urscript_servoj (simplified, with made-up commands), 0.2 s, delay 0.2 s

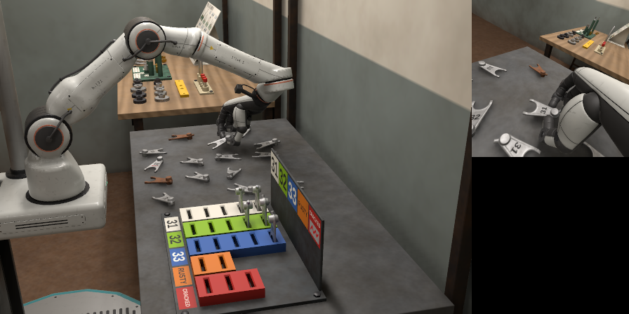R joints -7 44 73 -108 -110 113, 571 193 22, -34 -4 -94, -28 96 6, 7, tips 25 44 154, 26 84 156, 9 62 91, -14 58 81, -30 58 74. Torso joints 391. Base. Camera 291 -1461 665, 17 91 -38, 98 -20 -2
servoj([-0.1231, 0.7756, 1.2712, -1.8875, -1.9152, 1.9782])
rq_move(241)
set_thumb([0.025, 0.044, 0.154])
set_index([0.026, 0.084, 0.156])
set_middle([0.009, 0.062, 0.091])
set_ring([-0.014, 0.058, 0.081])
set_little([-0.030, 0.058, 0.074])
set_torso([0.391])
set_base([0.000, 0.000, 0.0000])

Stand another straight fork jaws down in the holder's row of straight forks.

servoj([0.0439, 0.4219, 1.6824, -1.8813, -1.6962, 1.4908])
rq_move(255)
set_thumb([0.026, 0.055, 0.150])
set_index([0.028, 0.073, 0.151])
set_middle([0.009, 0.064, 0.089])
set_ring([-0.014, 0.060, 0.080])
set_little([-0.030, 0.059, 0.072])
set_base([0.000, 0.000, 0.0001])
